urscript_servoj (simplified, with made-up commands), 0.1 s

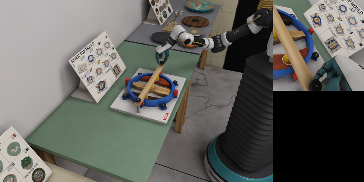R joints 21 39 97 26 -81 22, 519 -470 117, 0 0 -100, 94 -33 0, 13, tips 9 26 124, 20 63 126, 6 45 70, -10 41 62, -22 40 56. Torso joints 371. Base. Camera 1298 706 970, -35 -70 -61, -89 46 -1
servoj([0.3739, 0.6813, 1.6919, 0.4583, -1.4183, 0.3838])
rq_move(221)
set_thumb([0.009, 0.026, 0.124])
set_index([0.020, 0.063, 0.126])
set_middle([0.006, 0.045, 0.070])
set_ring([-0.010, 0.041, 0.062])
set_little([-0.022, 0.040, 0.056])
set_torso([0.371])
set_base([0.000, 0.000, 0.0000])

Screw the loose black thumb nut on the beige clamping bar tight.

servoj([0.3741, 0.6809, 1.6921, 0.4572, -1.4194, 0.3845])
rq_move(255)
set_thumb([0.017, 0.034, 0.122])
set_index([0.016, 0.057, 0.124])
set_middle([0.006, 0.045, 0.069])
set_little([-0.021, 0.040, 0.055])
set_base([0.000, 0.000, 0.0002])
